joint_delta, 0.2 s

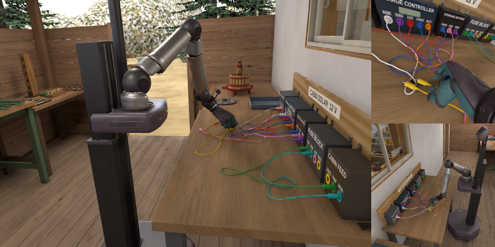R joints -47 56 11 104 84 -44 -2, 436 352 823, 19 29 -94, 84 -54 0, 7, tips 17 31 106, 18 63 107, 6 43 74, -10 41 66, -21 39 60. Torso joints 726. Base. Camera 429 -1015 1309, -16 93 -32, 99 15 -5

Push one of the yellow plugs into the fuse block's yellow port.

R501515500471500507476504t501497500i500502500m500500500r500500500l500500500 B500500500
